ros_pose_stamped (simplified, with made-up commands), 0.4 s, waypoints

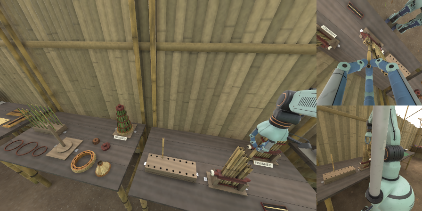R 453 -187 408, 0 -1 -100, -21 98 -1, 6, tips 0 -12 146, 9 5 146, -9 5 146. Base. Head 11 34. Camera 57 227 854, 82 16 -56, 19 -98 0
pose: {position: {x: 0.4526, y: -0.1874, z: 0.4079}, orientation: {x: 0.104, y: -0.995, z: 0.005, w: 0.002}}
gripper: {position: 0.0056}
thumb: {thumb_x: 0.0000, thumb_y: -0.0121, thumb_z: 0.1457}
index: {index_x: 0.0087, index_y: 0.0050, index_z: 0.1458}
middle: {middle_x: -0.0089, middle_y: 0.0051, middle_z: 0.1458}
base: {forward: 0.0000, left: 0.0000, turn_left: 0.000}
head: {pan: 0.190, tilt: 0.590}

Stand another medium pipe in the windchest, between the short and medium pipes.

pose: {position: {x: 0.4527, y: -0.1881, z: 0.3664}, orientation: {x: 0.103, y: -0.995, z: 0.005, w: 0.000}}
gripper: {position: 0.0070}
thumb: {thumb_x: 0.0000, thumb_y: 0.0048, thumb_z: 0.1358}
index: {index_x: -0.0128, index_y: -0.0078, index_z: 0.1294}
middle: {middle_x: 0.0126, middle_y: -0.0076, middle_z: 0.1294}
